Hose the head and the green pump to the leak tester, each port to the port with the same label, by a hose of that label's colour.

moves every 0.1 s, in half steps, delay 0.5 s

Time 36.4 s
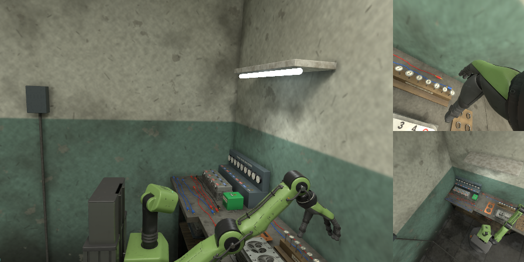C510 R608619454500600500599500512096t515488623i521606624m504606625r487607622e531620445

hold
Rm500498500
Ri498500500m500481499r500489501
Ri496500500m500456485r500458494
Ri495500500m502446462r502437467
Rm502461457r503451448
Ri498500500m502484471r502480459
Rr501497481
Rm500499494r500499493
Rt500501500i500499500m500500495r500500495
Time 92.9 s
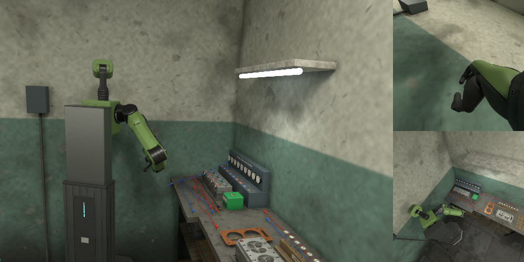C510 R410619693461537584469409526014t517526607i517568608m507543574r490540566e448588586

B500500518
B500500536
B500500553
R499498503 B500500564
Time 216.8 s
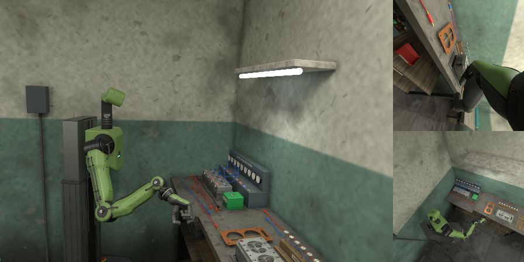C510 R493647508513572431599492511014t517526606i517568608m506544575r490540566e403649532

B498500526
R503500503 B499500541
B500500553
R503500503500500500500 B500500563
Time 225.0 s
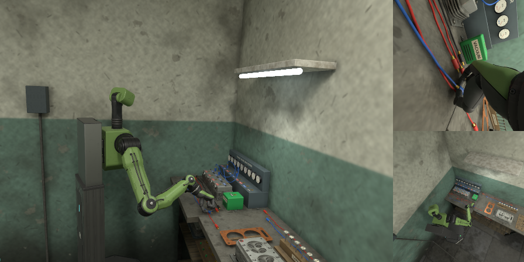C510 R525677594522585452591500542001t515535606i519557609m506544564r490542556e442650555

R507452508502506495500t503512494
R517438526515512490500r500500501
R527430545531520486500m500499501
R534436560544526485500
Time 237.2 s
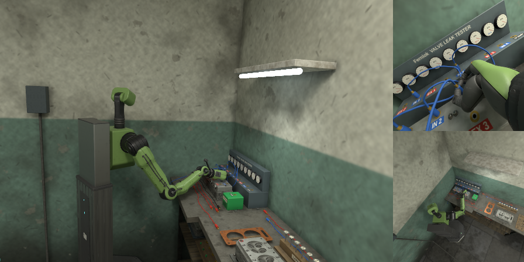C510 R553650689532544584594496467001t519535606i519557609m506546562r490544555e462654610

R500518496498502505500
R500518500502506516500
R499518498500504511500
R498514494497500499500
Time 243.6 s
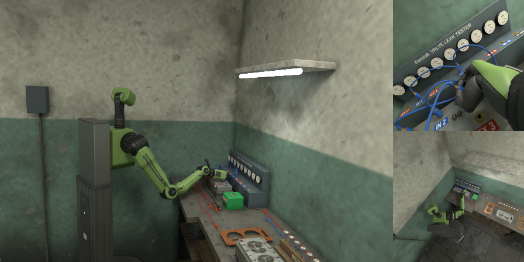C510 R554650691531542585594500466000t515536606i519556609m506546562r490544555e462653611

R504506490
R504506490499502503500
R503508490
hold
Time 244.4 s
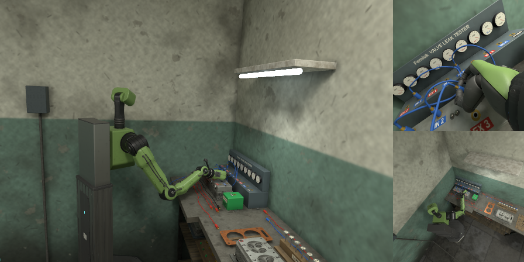C510 R553650689532542585594500465000t515536606i519556609m506546562r490544555e462654609

hold
hold
hold
R500500500
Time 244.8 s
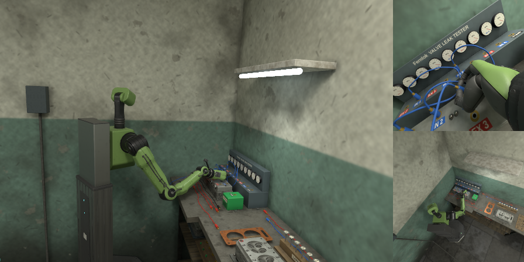C510 R553650689532541585594500465000t515536606i519556609m506546562r490544555e462654609

R500494500500500500500
R500484500
R500476500t506522486i505477482
R498480501t505518490i504480486m500500499r500500499
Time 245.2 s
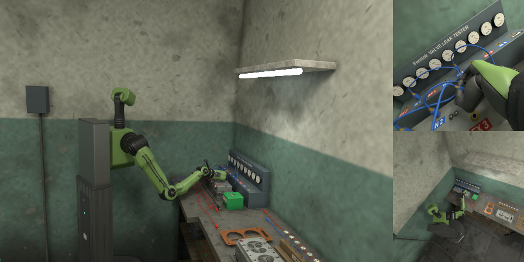C510 R553650689532541585594500465000t515536606i519556609m506546562r490544555e462654609

R498490501500500500500t504514493i503484490
Rt505513494i503485491
hold
hold
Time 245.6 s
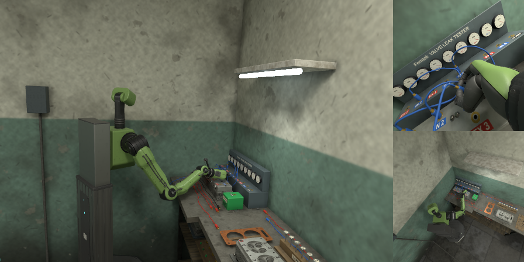C510 R553647688532541585594500465000t515536606i519556609m506546562r490544555e463653609

hold
Rm500500501r500500501
hold
R505504507
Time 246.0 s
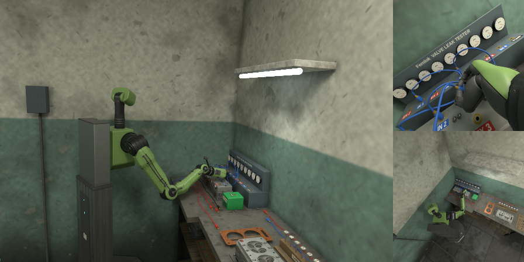C510 R553646689532541585593500464001t515535606i518556610m506546561r490544554e463653609

R508510516502498499500
R511514522
R510514520503498501500
R507512512
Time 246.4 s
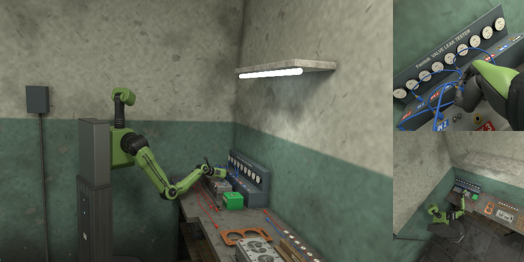C510 R553646689532541585593499465001t516534606i518556610m506546562r490544555e463653609

R502510506
R500508500
R500506500
R500506500500500500500t503514493i503485490
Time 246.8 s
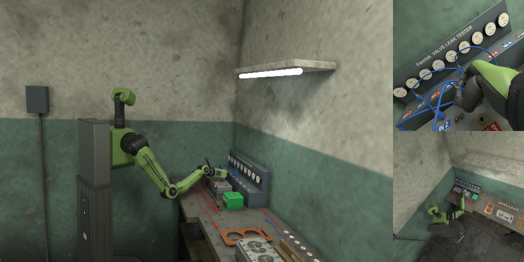C510 R555649692531540586594500466001t516534606i518556610m506546562r490544555e463653613

R500506500t503517491i504482488
Rt504520489i505480486
Rt504522486i504478483
Rt505524484i506476481
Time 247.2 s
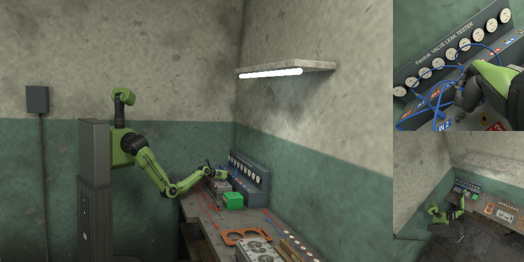C510 R555650693531540586594500466001t516534606i518556610m506546562r490544555e463653613

Rt505526482i506474478
hold
hold
hold
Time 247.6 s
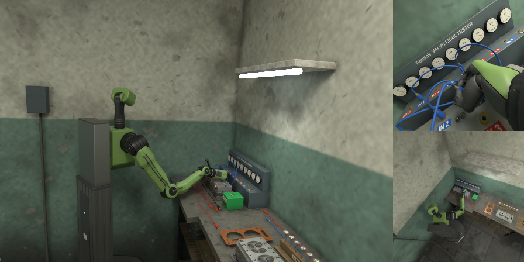C510 R555650693531540586594500466001t516535606i518556610m506546562r490544555e463653613

hold
hold
R497504497
R494504496
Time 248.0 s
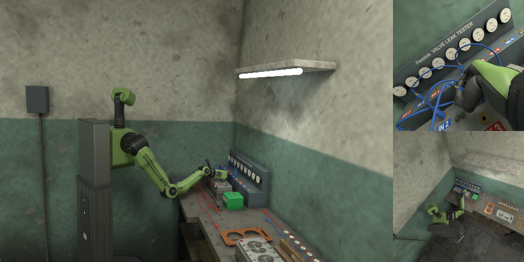C510 R555650693531540586594500466001t516535606i519556609m506546562r490544555e463653613

R493504494
R491504495
R491506495
R491506495
R491506495500500500500
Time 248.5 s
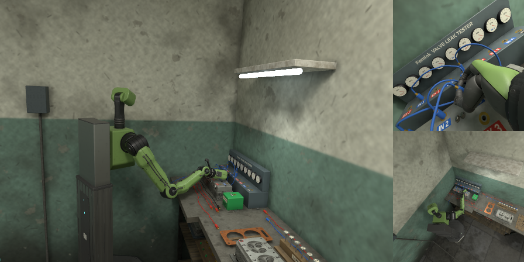C510 R555650693531540586594500466001t515535606i519556609m506546562r490544555e463653613

R491506495
R496504495
R502502493
R504502490500502500500t506524485i505476481
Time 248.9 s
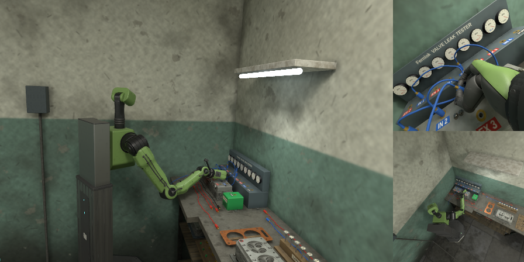C510 R553650692531540586594500466000t515536606i519556609m506546562r490544555e462654611

R506502487t507526482i506474478
R506502487
R506504487498502501500
hold
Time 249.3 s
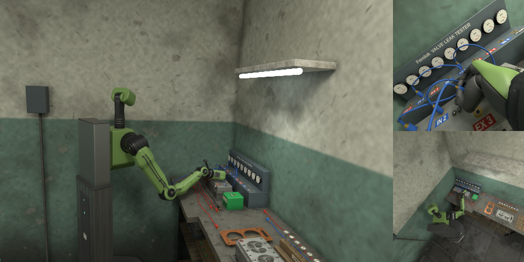C510 R552650691531540587594500466000t514536606i519556610m506546562r490544555e461654610

hold
hold
hold
hold
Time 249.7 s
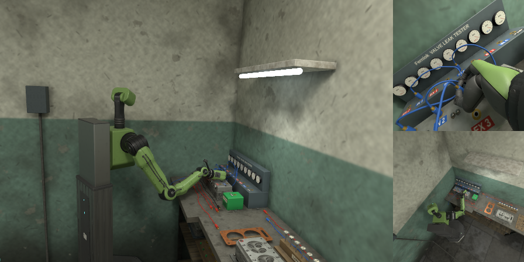C510 R553650689532539586594500465001t517535607i519556610m506546562r490544555e462654609

hold
R499508496493500503500
R499510496487500505500
R498514494486496497500
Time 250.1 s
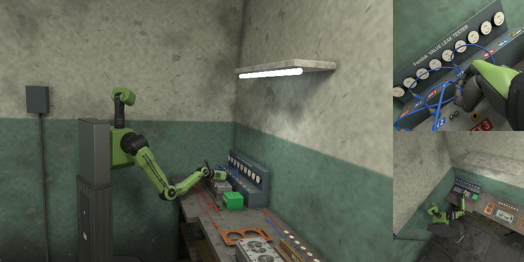C510 R554650689532539586594500465001t518535607i519556610m506546562r490544555e462654609

R497516493490494491500
R498516494496500500500
R499516498501506513500
R499514498500504511500
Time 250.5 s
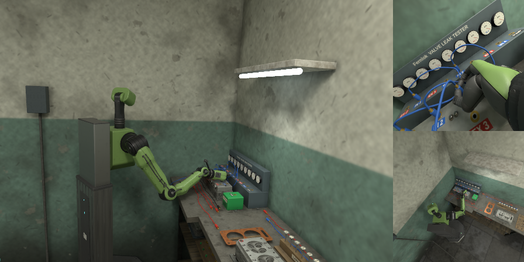C510 R554650689532542585594500465001t518535607i519556610m506546562r490544555e462654609

R499514496497498499500
R498512494
hold
hold
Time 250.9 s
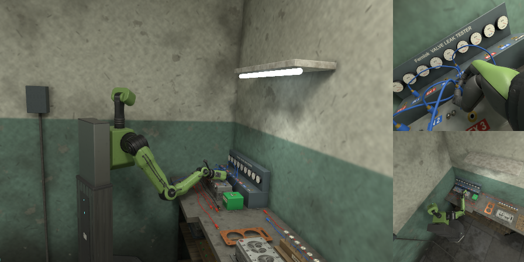C510 R554651688532544584594496466001t519535607i519557610m506546562r490544555e462654610

hold
R498512494495498498500
R499512492494498496500
R499514496500502504500
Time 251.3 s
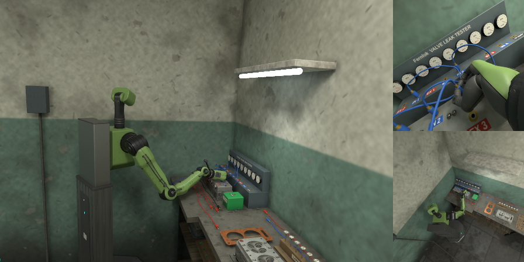C510 R553651689532544584594496467001t519535607i519557610m506546562r490544555e462654609

R499514498504506516500
R499514498502504510500
R498514494496500500500
R498514494
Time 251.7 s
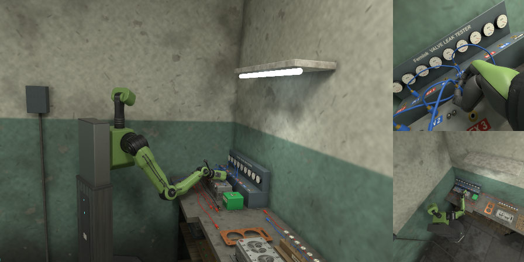C510 R553651689532545584594494468001t519535607i519557610m506546562r490544555e462654609

hold
R499514496498500501500
hold
hold
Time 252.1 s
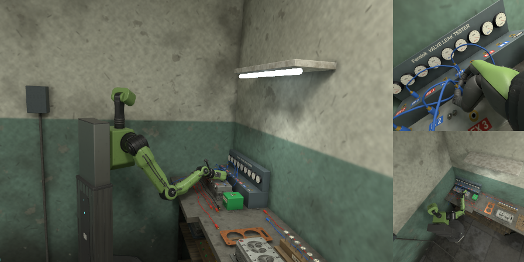C510 R554651689531544584594498466001t519535607i519557610m506546562r490544555e462654610

hold
R500514494497498499500
R499514492497498497500
R499516496498502505500
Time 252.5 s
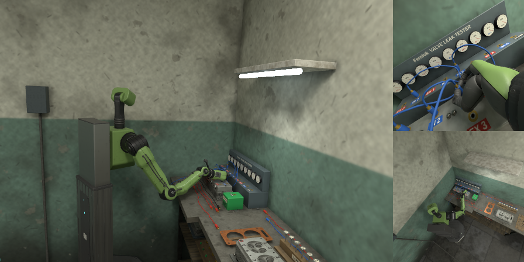C510 R553651689531544584594496467001t519535607i519557610m506546562r490544555e462654609

R500516500501506514500
R499516498500504511500
R498516494498500501500
R497516493497498497500
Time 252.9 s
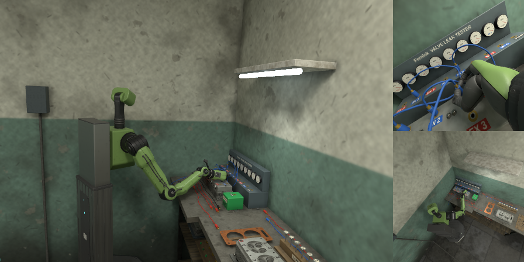C510 R553651689532544584594494468001t519535607i519557610m506546562r490544555e462654609

hold
hold
hold
R499504498
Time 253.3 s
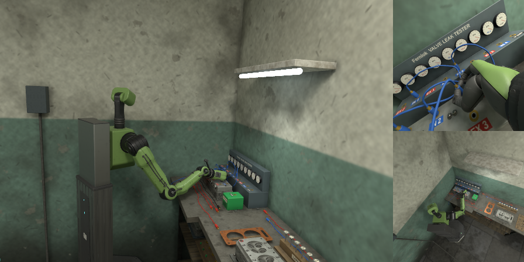C510 R554651689531544584594498466001t519535607i519557610m506546562r490544555e462654610

R500494500500500500500
R500484500
R499478498
R497480499500502500500
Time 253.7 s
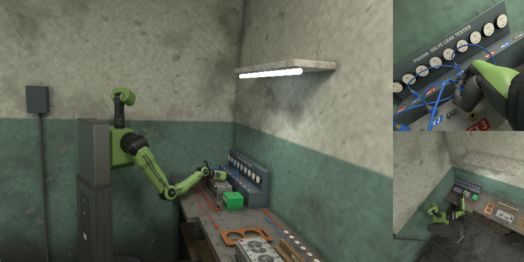C510 R553651689532544584594496467001t519535607i519557610m506546562r490544555e462654609

R498488501t503524485i506476482
Rt502520488i504480485m500500499r500500499
Rt502515491i504483489
Rt502514492i503485490
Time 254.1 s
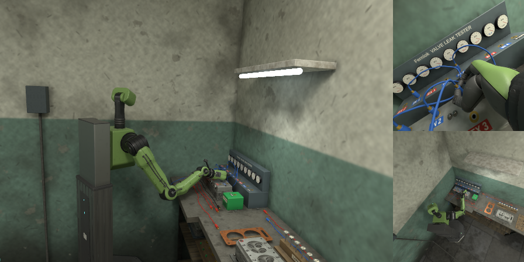C510 R554650689532544584594496467001t518535607i518556610m506546562r490544555e463654609

R500500500t502514493
hold
hold
Rm500500501r500500501
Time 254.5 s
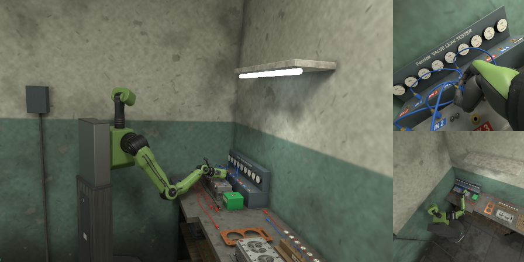C510 R553647689532544584594496466001t517535607i519556610m506546562r490544555e463653609

R501500502
R507504508503500501500
R511510513503502503500
R512512515504502505500
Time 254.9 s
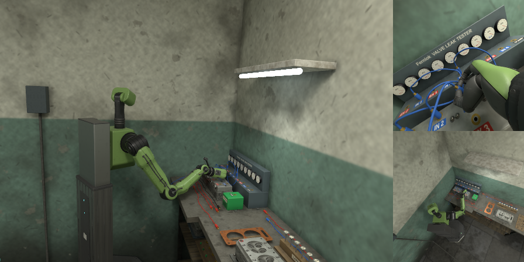C510 R553647689532544584594496466001t516534607i519556610m506546561r490544554e463653610

R511510513
R507508508
R503508501501500502500
R500508500
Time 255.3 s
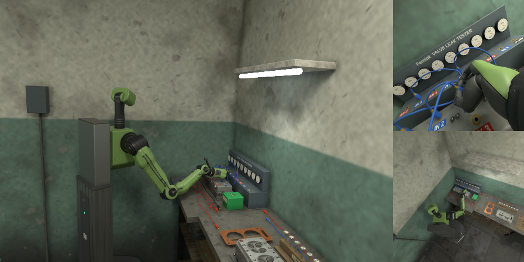C510 R554648690532543584594497466001t516534606i519556610m506546562r490544555e463653611

R499510498
Rt503517491i503482488
Rt504520489i504480486
Rt504522487i504478484
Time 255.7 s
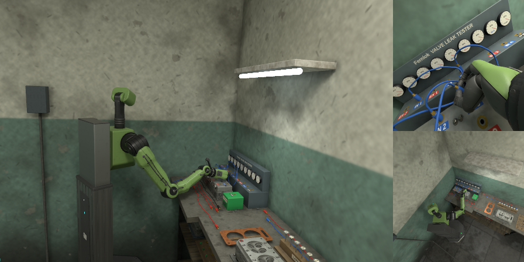C510 R556650692532543585594499466001t516534606i519556610m506546562r490544555e464652613

Rt505524485i505476481
Rt505526483i506474479
Rt505527482i506474478
hold
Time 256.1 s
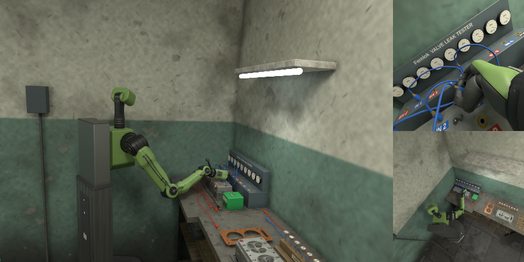C510 R556650692532542585594499465001t516534606i519556610m506546562r490544555e464652613

R498506501
R497502499
R496502500
R493504498
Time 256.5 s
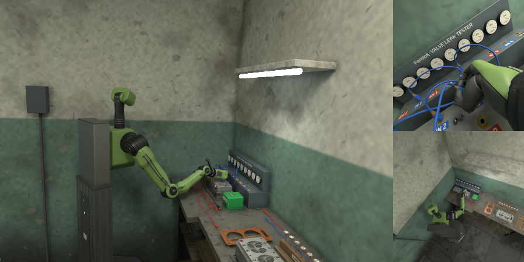C510 R556650692532542585594499465001t516535606i519556610m506546562r490544555e464652613

R490504497
R490504496
R491506495500500500500
R491506495
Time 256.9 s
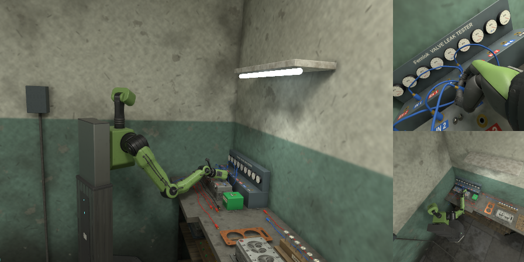C510 R556650692531543585594500465000t514536606i519556610m506546562r490544555e464652613

R491506495
R491506495
R497506493
R501506491
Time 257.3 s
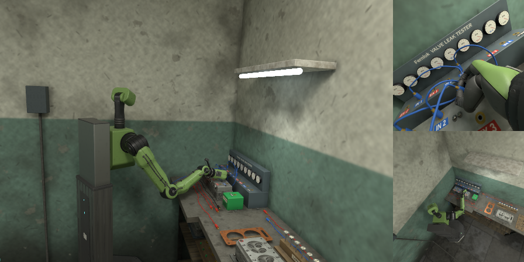C510 R554650691531542585594500466000t514536606i519556610m506546562r490544555e463653612

R504504490
R504504490498502501500
hold
hold
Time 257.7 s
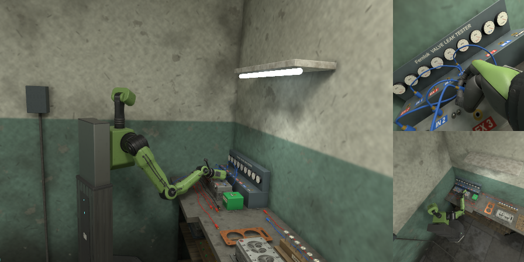C510 R553650690531542585594499466000t513536606i519556610m506546562r490544555e462654611

hold
hold
hold
hold
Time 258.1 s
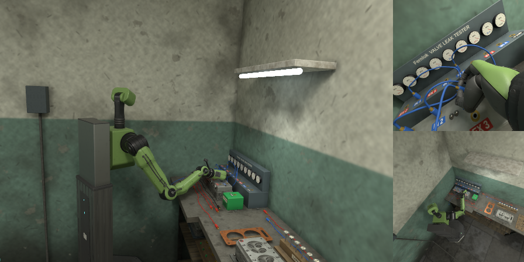C510 R553650688532543585594499465000t513536606i519556610m506546562r490544555e462654609

R500500500
R500494500
R500484500
R501476502t507523486i505476482
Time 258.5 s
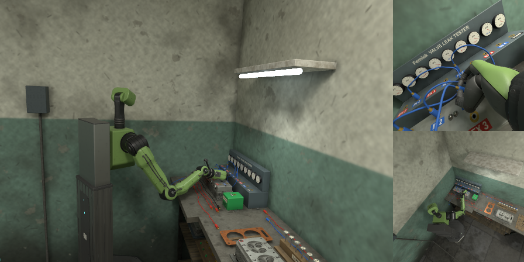C510 R553650688532543585594499465000t513536606i519556610m506546562r490544555e462654609

R500480500t507519489i505480485m500500499r500500499
Rt506514493i503483489
R500496500500500500500t506513493i503485490
hold
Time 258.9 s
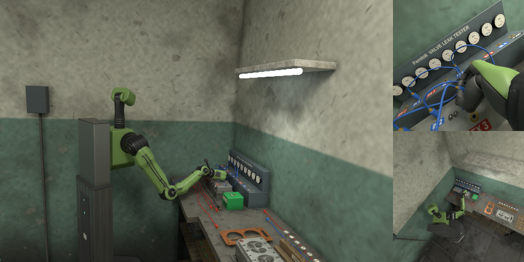C510 R553649688532543584594499465000t513536606i519556610m506546562r490544555e463654609

hold
hold
Rm500500501r500500501
hold
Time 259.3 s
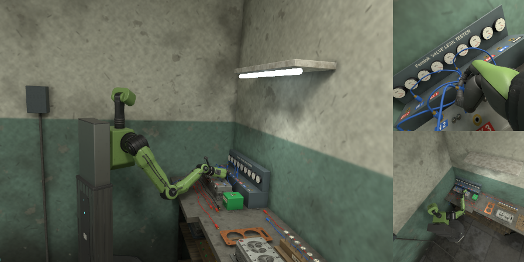C510 R554646688533543584593499464001t514535606i519556610m506546561r490544554e463653610

hold
hold
hold
hold
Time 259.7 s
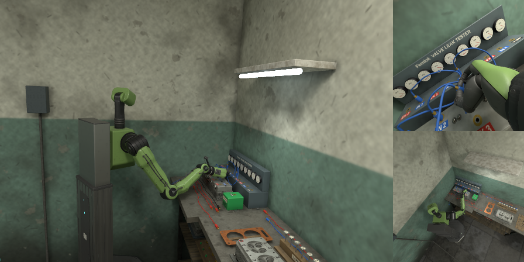C510 R554646688533543584593499464001t515535606i519556610m506546561r490544554e463653610

hold
hold
hold
hold
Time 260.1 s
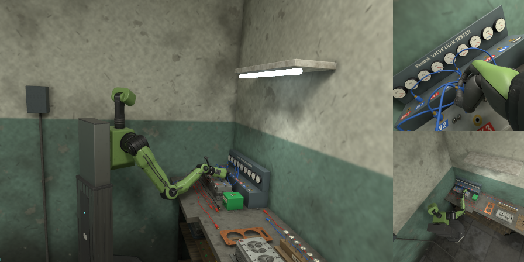C510 R554646688533543584593499464001t515535606i519556610m506546562r490544555e463653610

hold
R500504504510502504500
R499508509518504508500
R499510509523506510500
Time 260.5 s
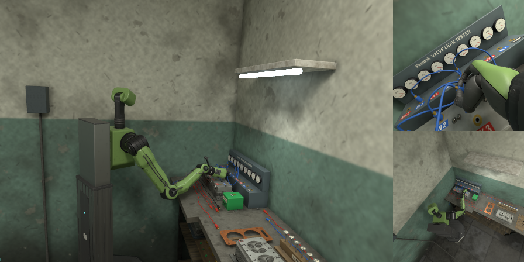C510 R554646688533543584593499464001t515535606i519556610m506546562r490544555e463653610

R501508508523506510500
R500510504
R499512503505500502500
hold
hold
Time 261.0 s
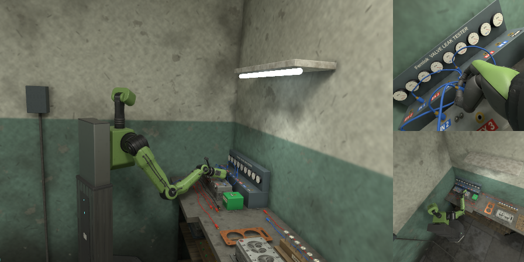C510 R554647690533536588592507463001t515535606i519556610m506546562r490544555e462654610

hold
R500500500
hold
hold
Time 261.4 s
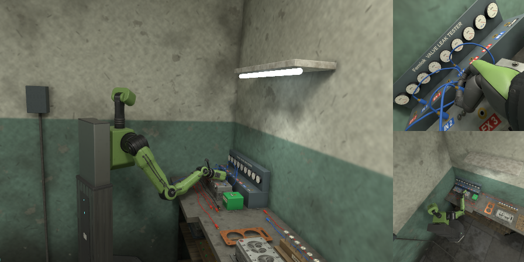C510 R554649691533530589592512462001t515535606i519556610m506546562r490544555e462654610

hold
hold
hold
R499502498
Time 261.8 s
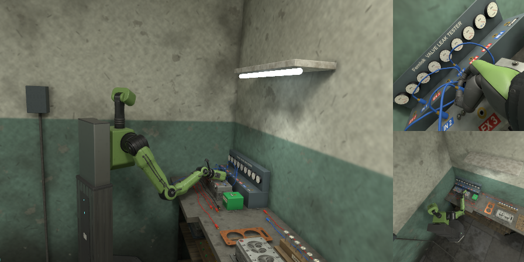C510 R554649691533531589592512462001t515535606i519556610m506546562r490544555e462654610

R499504498
R499506498
hold
R500504500
